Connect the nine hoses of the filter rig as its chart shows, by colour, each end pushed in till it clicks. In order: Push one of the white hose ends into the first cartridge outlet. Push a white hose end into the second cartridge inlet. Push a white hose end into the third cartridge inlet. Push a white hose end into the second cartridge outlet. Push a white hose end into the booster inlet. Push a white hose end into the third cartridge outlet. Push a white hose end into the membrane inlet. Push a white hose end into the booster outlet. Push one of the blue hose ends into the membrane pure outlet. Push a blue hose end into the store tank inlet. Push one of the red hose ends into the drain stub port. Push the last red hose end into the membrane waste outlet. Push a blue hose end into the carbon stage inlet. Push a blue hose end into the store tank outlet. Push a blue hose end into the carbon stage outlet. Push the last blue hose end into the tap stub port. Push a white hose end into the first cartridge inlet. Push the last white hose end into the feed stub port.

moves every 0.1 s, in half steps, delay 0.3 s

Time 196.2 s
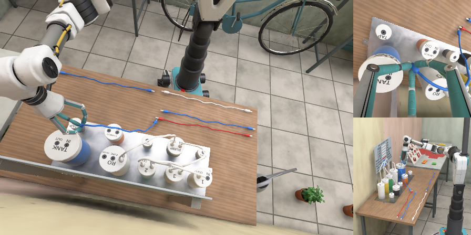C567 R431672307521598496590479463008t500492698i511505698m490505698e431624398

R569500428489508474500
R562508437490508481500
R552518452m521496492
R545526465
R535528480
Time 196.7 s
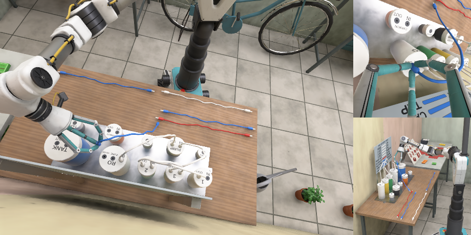C567 R451668288548586483576450459008t500492697i511505698m490505698e439628388

R525528491
R516518498
hold
hold
hold
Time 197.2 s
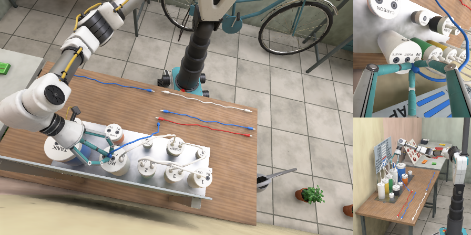C567 R459673280551583480573445459008t500492697i511505698m490505698e444631384

hold
hold
hold
hold
hold
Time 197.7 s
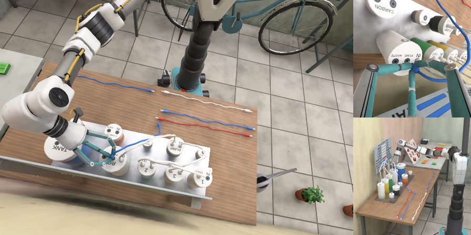C567 R460674280551583480573445459008t500492697i511505698m490505698e444632384

hold
R501500504500500498500
R501504504500500496500
R502508502i478497492
R502510502
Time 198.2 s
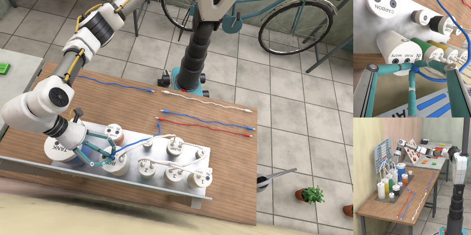C567 R460674280551583480573445459008t500492697i511505698m490506698e444632384

R504508502
R503506504
hold
R501500504m521495492
hold
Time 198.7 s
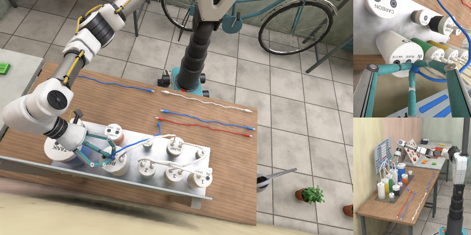C567 R460676280553583480572444459008t500492697i511505698m490506698e445633384

hold
hold
R501502504t500502499i475495489m525493489
R501506504t500503500i473494489m526492489
R501512504i474495489m525492489
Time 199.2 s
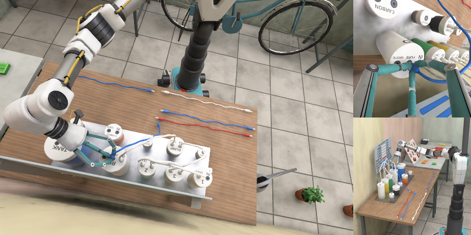C567 R460677280553583480572444459008t500492697i511505698m490506698e445633384

R500514504t500503500i475496490m524493490
R502514502
R502514502
Ri474496489
hold
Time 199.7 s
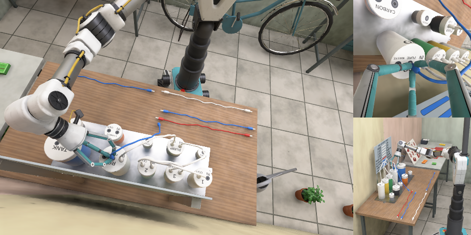C567 R460678280553582479572444459008t500494697i511505698m491506698e445633384

R504502502
R506496503i481495493m518494493
Rt500501500i493499498m506498498
Rt500499500i501500500m500501500
Rt500498500i501501500m499501500
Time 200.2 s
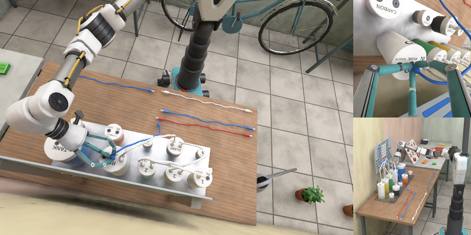C567 R460679280553582480572444459008t500494697i511506698m490507698e445633384

Ri501501500m499501500
Rt500497500i501501500m499501500
Ri501502500m499501500
Rt500498500m499501500
R504494502500500502500i501501500
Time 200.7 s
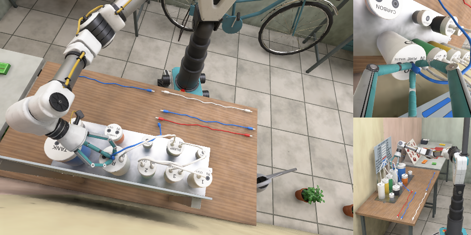C567 R460679280553583480572444459012t500492697i513507698m488508698e445633384

R508484501503494512500t500495501
R512474499503490527500t500494502i500500501m498500501
R517464496504484537500t500494502i500500501
R519464496503484539500i500500501
R512472497503488529500
R508484501t500499500m499500500
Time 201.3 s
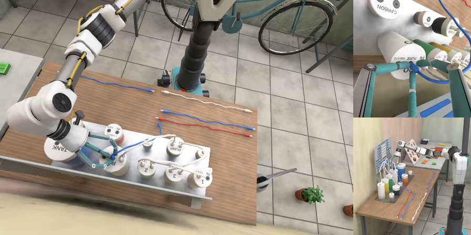C567 R460678280549585482576448460019t500486698i515508698m487509698e446632382

hold
R501496504t500503500i498499500m502499500
R501496504500500502500t500505500i496498500m504498500
hold
Rt500505500i496498500m504498500
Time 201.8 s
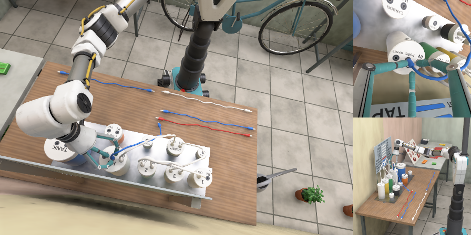C567 R461674279534593486586464465022t500482699i515509699m485509699e449629379

Rt500505500i496498500m504498500
Rt500499500i496498500m504498500
Rt500499500i496498500m504498500
Ri501500500m504498500
Rt500502499i498499499m501499499
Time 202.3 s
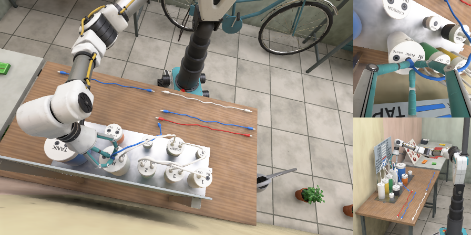C567 R461674279533593487587464465011t500488700i510506699m490506699e449629379

Rt500509497i490494496m509495496
hold
R501504504
R500510504
R498516504
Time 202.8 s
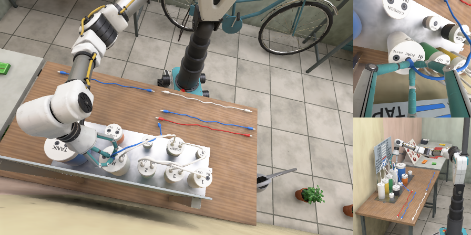C567 R461674279533593486587464465009t500487699i510505700m492504699e449629379

R498522504m508495497
R498526502
R498530502
R496532501
R496534503m509493497
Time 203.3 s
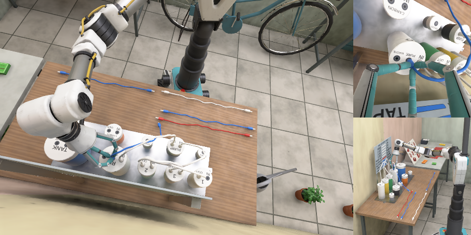C567 R461674279533593486587464466007t500490698i508507699m493506699e448630379

Rt500506498i489490495m510492496
Rt500507498i487489495m511491496
R500524502t500508497i485488494m512490495
Rt500508497i484487494m514489494
Rt500509497i483486493m515488494
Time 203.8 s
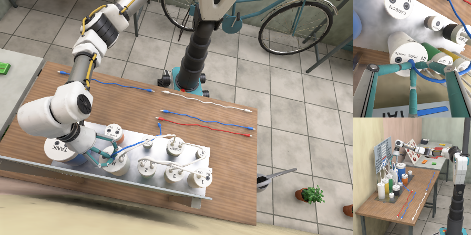C567 R460676279534593485586463466007t500492698i509509699m493507698e449630379

Rt500510496i481485492m516487493
R502514502t500511496i480484491m518486492
R502496502
R502488502t500510497i482485492m516487493
R502488502t500500499i492492496m505494497
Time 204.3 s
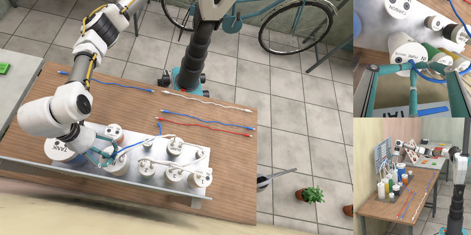C567 R460676279534593485586463466007t500493697i509509699m494507698e449630379

R501490504t500490502i504500500m493502501
Rt500487502i509503500m489505501
Rt500487503i509504501m487507502
Rt500494501i507503501m493504501
Rt500499500i502501500
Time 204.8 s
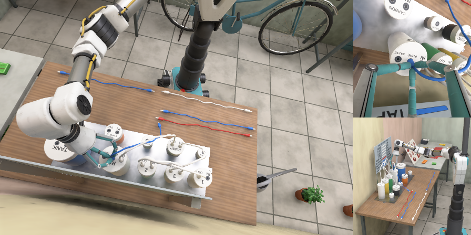C567 R460675279533593487587464465011t500488698i511507699m491505698e449630379

hold
hold
hold
hold
hold
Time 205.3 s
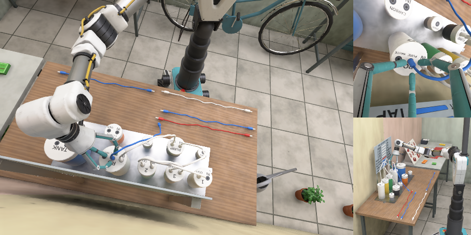C567 R460675279533593486587464465029t500479699i518510699m482511700e448630379

R493486507t500499500e496486498
R482474512
R468460518
R461452525500502500500
R463446542502512502500
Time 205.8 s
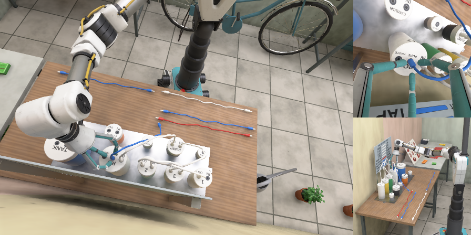C567 R460674280533593487587464465029t500479699i518510699m482511700e448629379

R470448561503524506500
R494466580507536511500
R519488589508542513500
R540508586508546513500
R549518579511548511500
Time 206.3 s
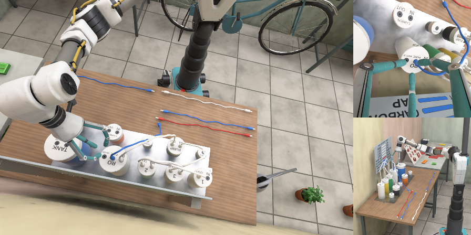C567 R452665287530594485584466458030t500479699i518510699m482511700e442626384

R551522573511548511500
R552524565513548510500
R553526561513548510500
R553526557515548508500
R552526553515548508500
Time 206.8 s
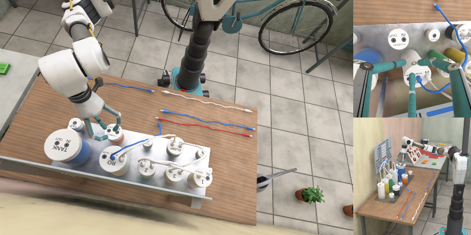C567 R459668303515597483569477431030t500479700i518510699m482511700e432628399

R553526547515550508500e504510499
R555528545515550506500e505500491
R556528539515550506500e506494487
R556530535516548504500e508494483
R559530529516548504500e515498474
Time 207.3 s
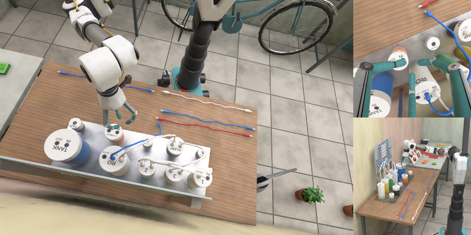C567 R468674314505599489542488410030t500479699i518510699m482511700e431630402

R562532524516548502500e518498470
R562534518518548502500e523500464
R563536514516548500500e523498464
R563540510516550500500e526506465
R563542510516550498500e528514469
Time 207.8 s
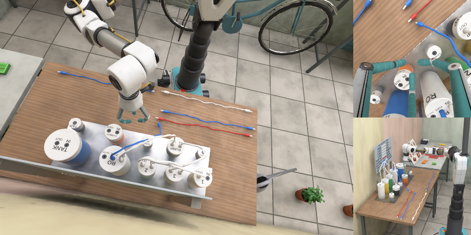C567 R479681320500600500509500400030t500479699i518510699m482511700e433629398

R562546508517550496500
R562552508515548496500
R562558508515548494500
R561566510515548494500
R557574511513548494500
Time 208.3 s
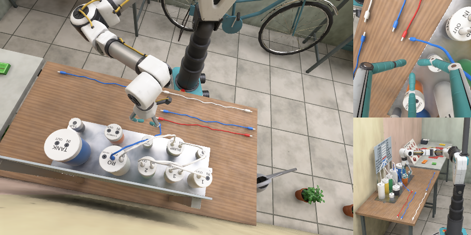C567 R492690323503599512474512404030t500479699i518510699m482511700e439631390

R542582515511542493500
R528582518509534495500
R510574517504522497500
R498558516
R497536512
